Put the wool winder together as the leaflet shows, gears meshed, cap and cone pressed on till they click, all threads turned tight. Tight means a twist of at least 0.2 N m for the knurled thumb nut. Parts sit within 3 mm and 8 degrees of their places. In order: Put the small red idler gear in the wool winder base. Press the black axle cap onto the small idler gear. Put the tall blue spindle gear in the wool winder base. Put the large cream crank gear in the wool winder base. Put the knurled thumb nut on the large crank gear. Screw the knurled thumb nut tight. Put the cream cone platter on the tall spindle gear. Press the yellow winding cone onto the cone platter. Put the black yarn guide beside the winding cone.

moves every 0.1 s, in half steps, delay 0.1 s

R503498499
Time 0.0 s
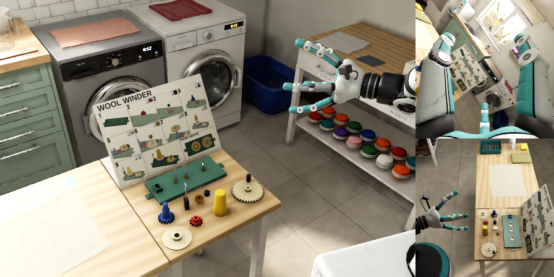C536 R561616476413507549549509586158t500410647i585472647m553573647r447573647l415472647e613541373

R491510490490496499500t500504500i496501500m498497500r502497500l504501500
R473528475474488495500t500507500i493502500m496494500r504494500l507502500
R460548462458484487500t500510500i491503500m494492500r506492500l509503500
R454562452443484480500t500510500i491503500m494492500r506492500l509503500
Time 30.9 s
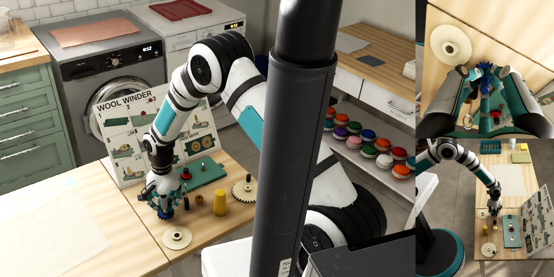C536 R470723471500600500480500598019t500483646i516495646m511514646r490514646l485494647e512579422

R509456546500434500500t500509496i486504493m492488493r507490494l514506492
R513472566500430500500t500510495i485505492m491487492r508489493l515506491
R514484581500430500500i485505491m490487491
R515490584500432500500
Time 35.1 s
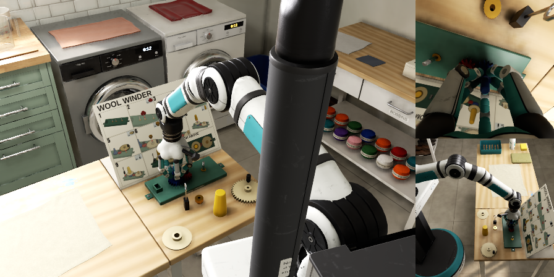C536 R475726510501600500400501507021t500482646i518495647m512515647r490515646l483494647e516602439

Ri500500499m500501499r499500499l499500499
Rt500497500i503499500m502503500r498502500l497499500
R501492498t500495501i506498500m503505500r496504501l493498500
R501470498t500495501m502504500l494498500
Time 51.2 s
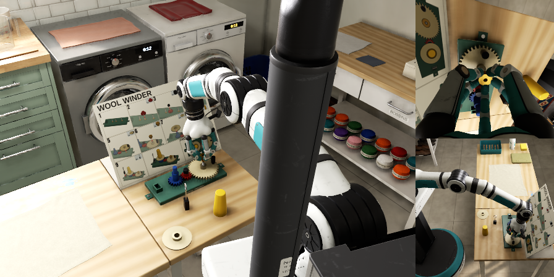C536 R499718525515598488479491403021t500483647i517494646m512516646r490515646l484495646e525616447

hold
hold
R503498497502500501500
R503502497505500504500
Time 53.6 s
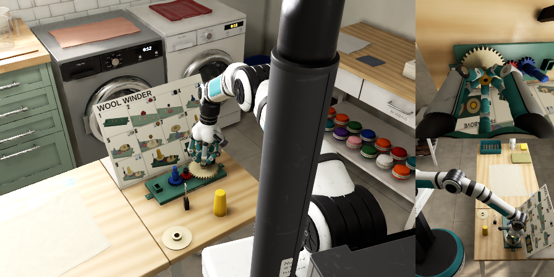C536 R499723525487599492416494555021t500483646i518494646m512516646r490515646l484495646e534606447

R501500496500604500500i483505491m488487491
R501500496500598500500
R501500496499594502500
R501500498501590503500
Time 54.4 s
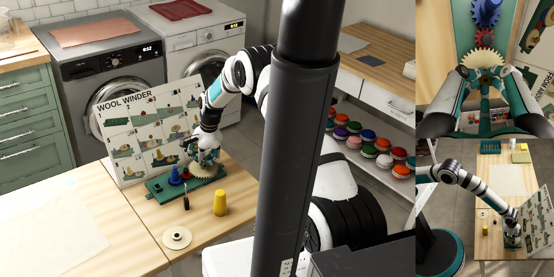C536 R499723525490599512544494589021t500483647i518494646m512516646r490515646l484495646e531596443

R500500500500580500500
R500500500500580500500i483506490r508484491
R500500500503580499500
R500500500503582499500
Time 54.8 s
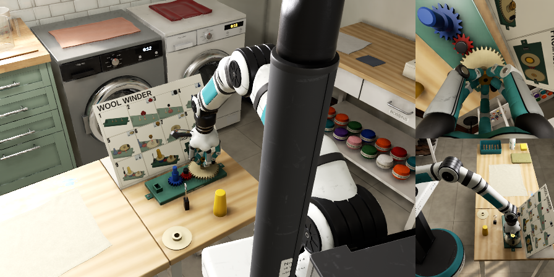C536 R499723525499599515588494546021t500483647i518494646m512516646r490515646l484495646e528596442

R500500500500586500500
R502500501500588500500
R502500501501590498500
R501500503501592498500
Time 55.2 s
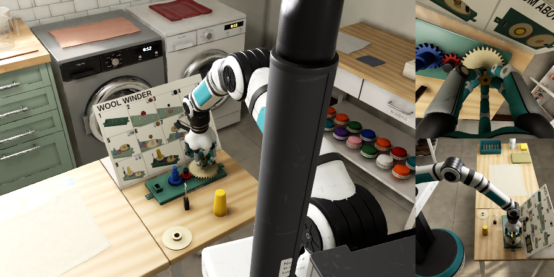C536 R499723525509599512598494482021t500483646i518495646m512517646r489515646l484494647e525600443

R501500503500598500500
R503500503500596500500i483504490m490485491
R504500501500562500500
R504500499500522500500
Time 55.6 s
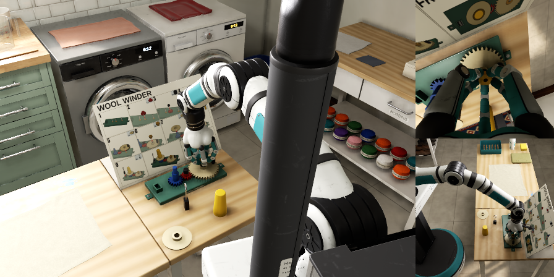C536 R498723525514599504564493423021t500483646i517495646m512517646r489515647l484495647e524607444

R504500499
hold
R503498499500500500500
hold
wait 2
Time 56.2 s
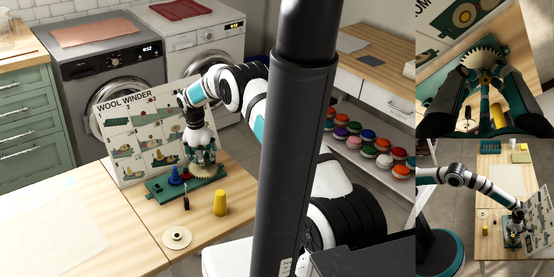C536 R498723525514599503560493420021t500483646i517494646m512516646r489515647l484495647e525607444

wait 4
Rt501513493m489486490r509485490l516508490
Rt500509496i489503494m493491494r506490494l511506494
Rt500502499i497501499m498498499r501497499l503501499
R504498499501500503500t500499500i501500500m501500500r499500500l500499500
R506498500499498508500l499500500
R508496501497498514500t500499500m501500500r500500499
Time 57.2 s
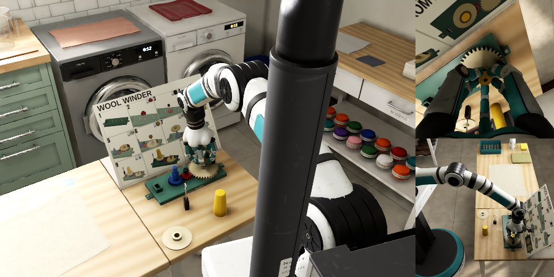C536 R499723525512599502561495421024t500481647i519494646m513517647r488516647l482494647e526606444

R508492501496500518500i501499499m501501499r500501499l500500499
R508490501496488518500t500497500i504499500m502503500r498503500l498499499
R504492499498450512500t500496499r498504500l497499499
R503494497499416504500i502499501r498503500l497500499
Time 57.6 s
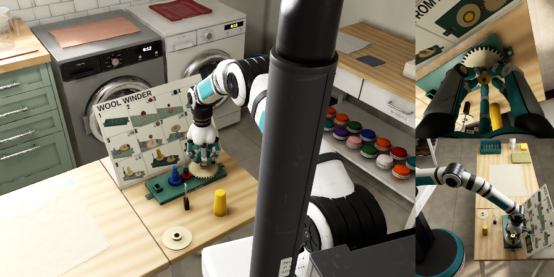C536 R499722526500600500574500432030t500478647i521493646m514519646r486519647l479492647e529604445

R503498497500402500500m499500500r499501500l498500499
R501498498500400500500m499499500
R503498499500400500500
R503498499500400500500i501500500
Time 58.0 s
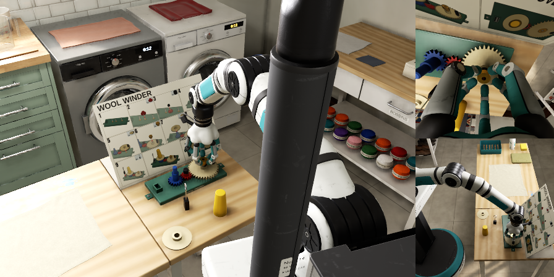C536 R499722525501600500600499502032t500476646i522493647m514519646r485520647l477492646e529603445

R503498499500400500500
R503498499498400499500
R503498499498400499500
R503498499499400502500
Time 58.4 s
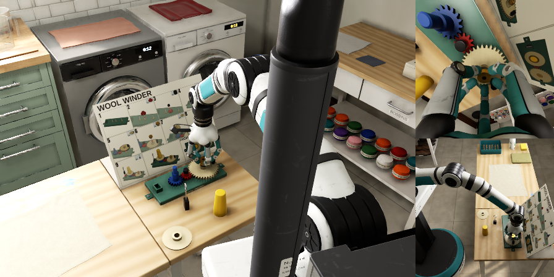C536 R499722525501600500570499572032t500476646i523493647m514519646r485520647l477492646e529604445

R503498499499400502500
R503496499500402500500
R501498498500402500500
R501498498500400500500
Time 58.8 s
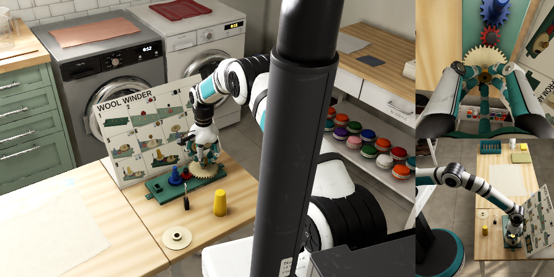C536 R499722525500600500501500600032t500476646i523493647m514519646r485520647l477492646e529603445

R503498499500400500500
R503498499500400500500
R503498499500400500500
R503498499500400500500
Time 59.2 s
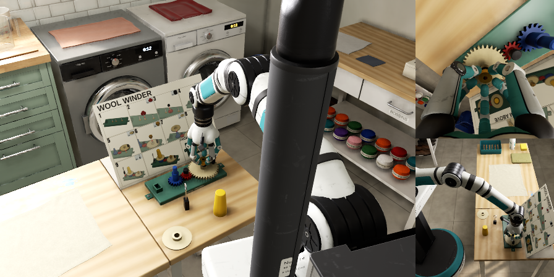C536 R499722525500600500431500572032t500476646i523493647m514519646r485520647l477492646e529603445

R503498499500400500500
R503498499500400500500
R501498498500400500500
R501498498500400500500
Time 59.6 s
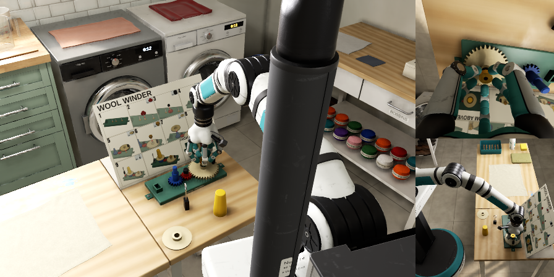C536 R499722526500600500400500503032t500476646i523493647m514519646r485520647l477492646e529604445

R503496497500400500500
R503496497500402500500
R503498499500402500500
R503498499500400500500
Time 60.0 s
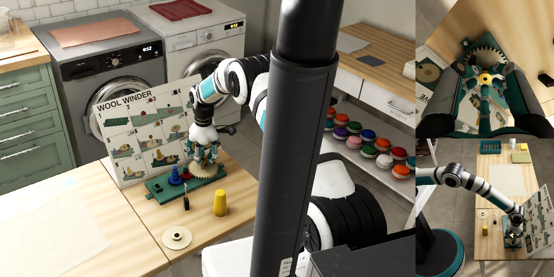C536 R499722525500600500426500433032t500476646i523493647m514519646r485520647l477492646e529604445

R503498499500400500500
R503498499500400500500
R501498498500400500500
R501498498500416500500
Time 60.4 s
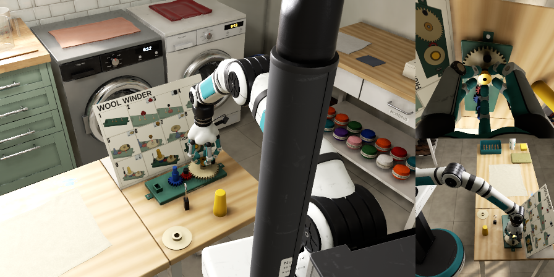C536 R499722525500600500494500400032t500476646i523493647m514519646r485520647l477492646e529604445

R503498499500456500500
hold
hold
hold
Rt500502500i497501500m499498500r502498500l502501500
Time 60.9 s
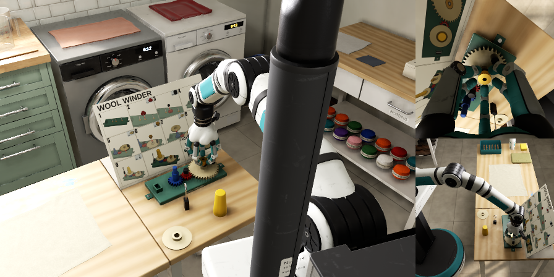C536 R499722525501600500513500401032t500476646i523493647m514519646r485520647l477492646e529604445

R501500496t500504500i495501500m497496500r503496500l504501500
R501502496501500503500r503496500
R501502498501506503500t500503500i497501500l504501500
R503500499500544500500t500502499i496501498m498497498r503497498l503501499
R503500499500584500500t500505497i491503495m495493495r506492495l508503496
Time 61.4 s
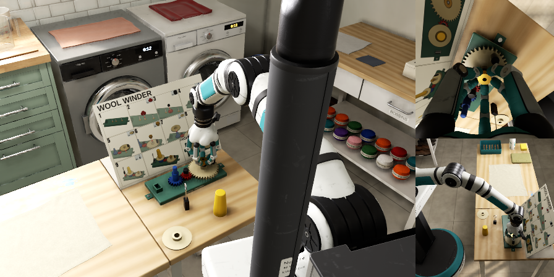C536 R499723525500600500507500400024t500480646i519494647m512516647r488517647l480493647e529604445

R503498499500600500500t500509495i486505492m491489492r509487492l514504492
R503498499500602500500t500511494i484506490m489487490r509485490l516505490
R502498501500602500500i485505491m489488491
R502496501500602500500l515505492
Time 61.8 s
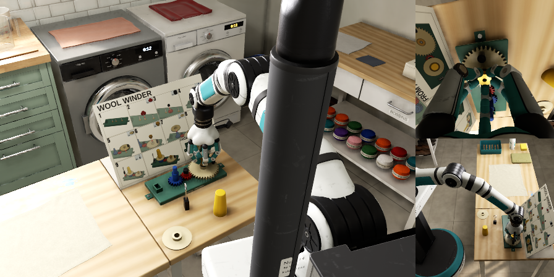C536 R499723525500600500436500423020t500482645i517495645m512514645r490515646l482494645e529604445

R502496501500602500500t500509495l514505492
R502496501502604501500m488489491
R502496501502604501500
R502496501500602500500
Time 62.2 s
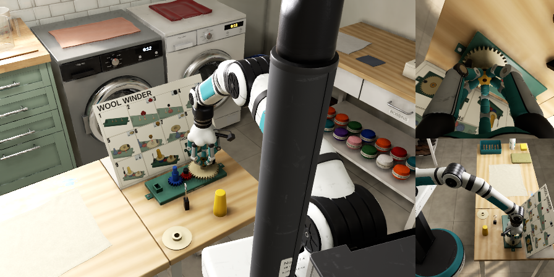C536 R499723525500600500400500492020t500482645i517495645m512514645r490515646l482494645e529604445

R502496501500602500500
R502496501502604501500
R502496501502604501500
R504496501499602502500
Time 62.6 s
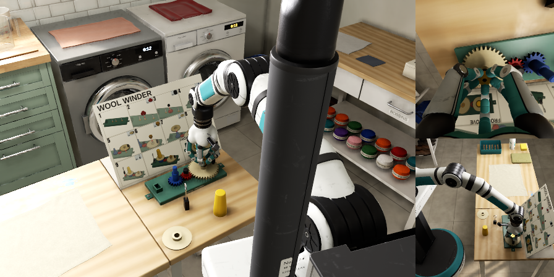C536 R499723525500600500424500565020t500482645i517494645m512514645r490515646l482494645e529604445

R504496501499602502500
R504496501500602500500
R504496499500602500500t500510495m487490492
R504496499502604501500
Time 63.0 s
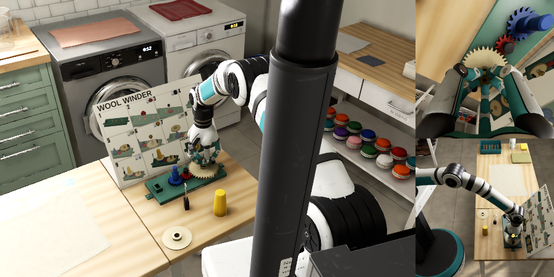C536 R499723525500600500493500600020t500482645i517494645m512514645r490515646l482494645e529604445

R504496499502604501500
R504496499500602500500
R504496499500602500500
R504496499500604500500
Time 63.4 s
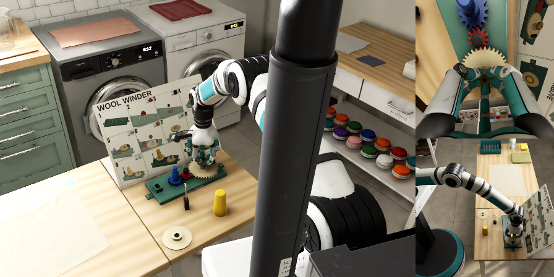C536 R499723525500600500566500575020t500482645i517494645m511514645r489515646l482493645e529604445

R504496499500604500500
R503496499500602500500
R503496499500602500500
R503496499500602500500
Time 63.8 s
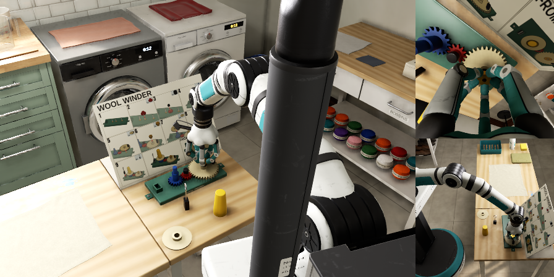C536 R499723525500600500600500505020t500482645i516494645m511514645r489515646l482493645e529604445

R503496499500604500500i486504492r508486491l514507491
R503496499502604501500
R503496499502602501500
R503496499500574500500
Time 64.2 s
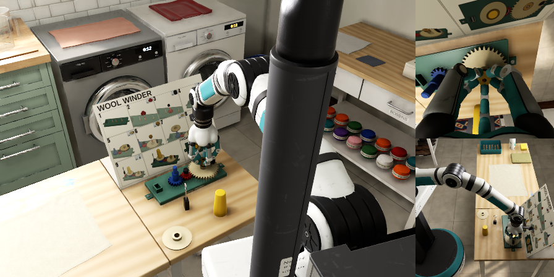C536 R499723525500600501574500432020t500482645i516495645m511514645r489515646l482494645e529604445

R503496499500532500500
R503496499500508500500
hold
Ri487503493m489490492r508487492l514507492
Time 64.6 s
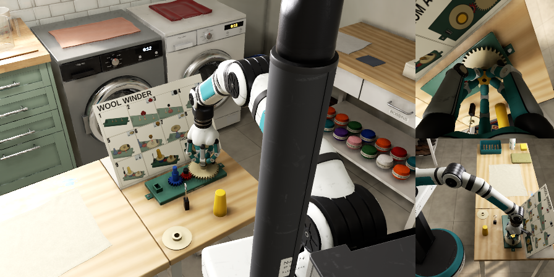C536 R499724525500600500555500417020t500482645i516495645m511514645r489515646l482494645e529604445

Rt500505498i493502497m494495497r504493497l507503497
R501494498t500499500i499500500m500500501r500499500l501500500
R501492498i501500500m500501500r500500499l499500500
R501492498m500500499r500500499
R501492498t500499500i500500499m500500499r500500499l499500499
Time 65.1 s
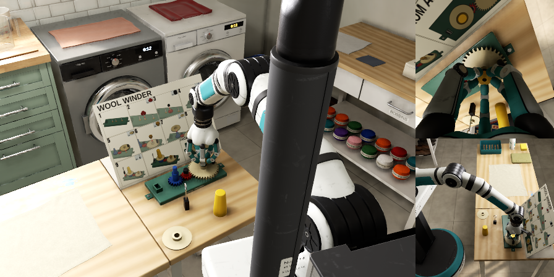C536 R499723525500600500555500417024t500481646i518494646m512516647r488516646l480493646e529604445

R503494497i501499499m500501499r499501499l499500499
R503496497499472502500t500498500m500501499
R503498499500430500500r499501500
R503498499500406500500l501500500
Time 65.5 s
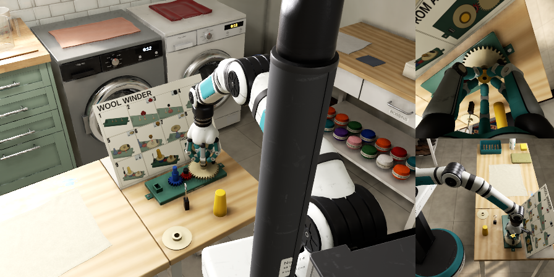C536 R499722525500600500568500427026t500479646i519494645m512516645r487517645l479493645e529603445

R501498498500400500500t500499500i502500501m501501501r499501501l500500501
R503498499500400500500t500498501i503499501m501502501r499501501l499500501
R503498499500400500500r499502501l498500501
R503498499500400500500m501502501
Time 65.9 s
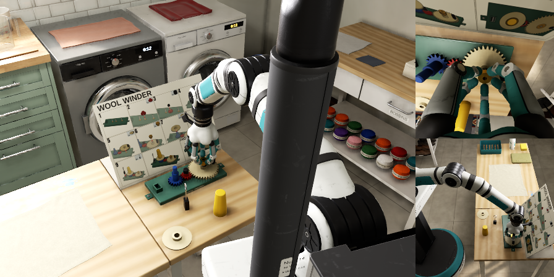C536 R499722525500600500600500495029t500478646i521493646m513518646r486518646l479493646e529603445

R503498499500398500500t500499500
R503498499499398502500t500499500
R503498499499400502500i501500500
R503496497500400500500
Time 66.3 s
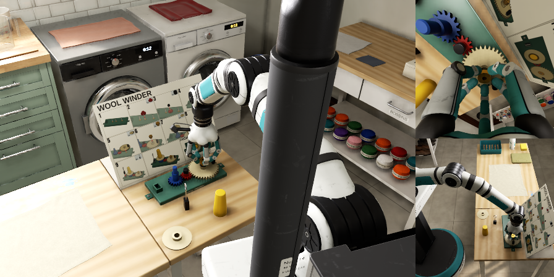C536 R499722525500600500575500567031t500476646i522493646m514519647r486519647l478493646e529604445

R503496497500398500500
R503498499500398500500
R503498499500400500500
R501498498500400500500
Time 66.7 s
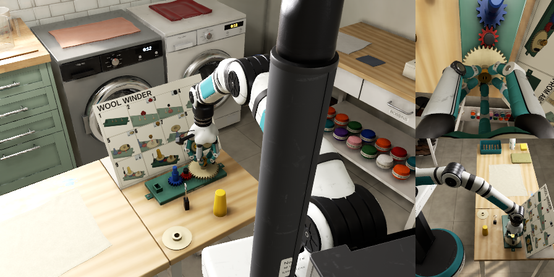C536 R499722525500600500506500600031t500476646i523493646m514519647r486519647l478493646e529603445

R501498498500400500500
R503498499500400500500
R503498499500400500500
R503498499500398500500
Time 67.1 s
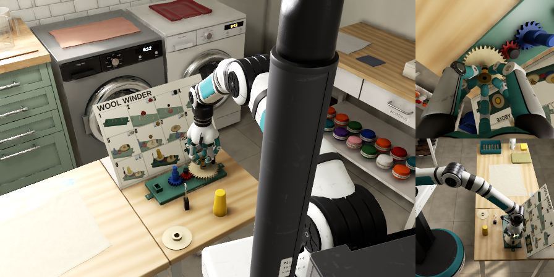C536 R499722525500600500434500575031t500476646i523493646m514519647r486519647l478493646e529603445

R503498499500398500500
R503498499500400500500
R503498499500400500500
R503498499499400502500
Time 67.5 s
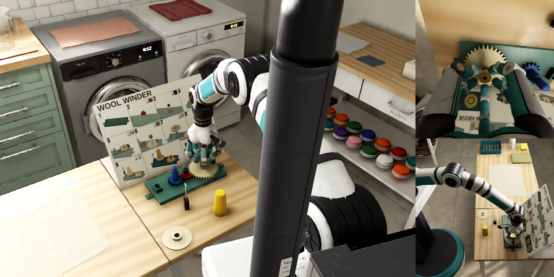C536 R499722525500600500400500507031t500476646i523493646m514519647r486519647l478493646e529604445

R503496499499400502500
R503496499502398501500
R501498498502398501500
R501498496500400500500
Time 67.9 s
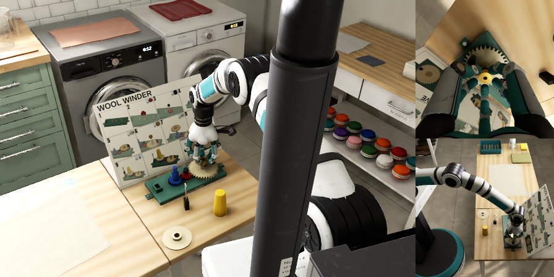C536 R499722525500600500424500435031t500476646i523493646m514519647r486519647l478493646e529603445

R503498499500400500500
R503498499502398501500
R503498499500400500500
R503496499500430500500
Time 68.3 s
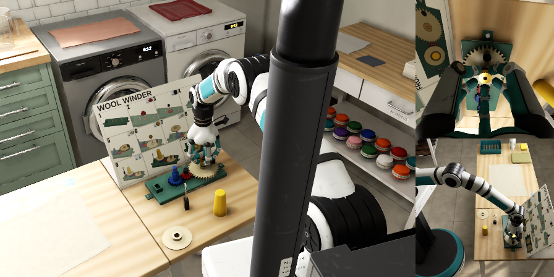C536 R499722525500600500492500400031t500476646i523493646m514519647r486519647l478493646e529604445

R503498499500472500500
hold
hold
R501500498m500499500
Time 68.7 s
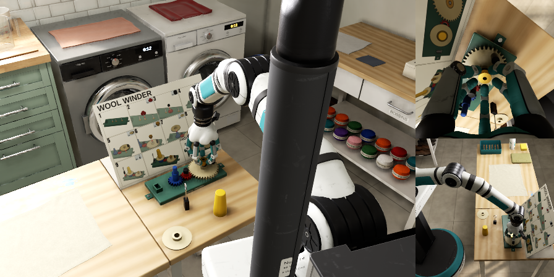C536 R499722525500600500514500401031t500476646i523493646m514519647r486519647l478493646e529604445

R501502496t500504500i497501500m497496500r502497500l503501500
R503504497i496501500r503496500l504501500
R503502499502508501500t500504500
R503500499502544501500t500501500i499500500m498498499r501498499l501500500
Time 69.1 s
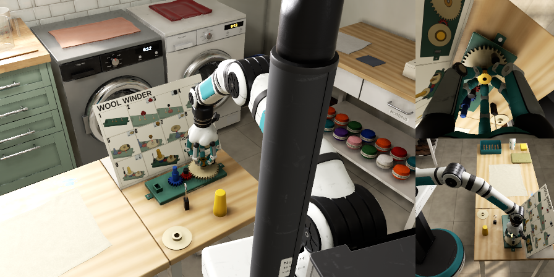C536 R499723525500600500511500401024t500480646i520493646m512516647r488517647l481494646e529604445

R503498499500582500500t500505498i494502497m495493496r505494496l506502497
R503498499499600502500t500508496i489504494m492489493r507490493l511503494
R502498501499602502500t500510494i486505492m490487491r509488492l516504491
R503498499500602500500t500511494i485505492m488486490r509487492l517504491
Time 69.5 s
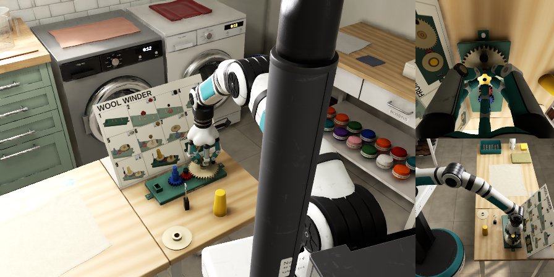C536 R499723525499600500444500417020t500482646i518494645m512514646r490515645l482495646e529604445

R503496499500604500500
R503496499500604500500i486504492m488487490
R503496499500602500500
R503496499500602500500l516503491
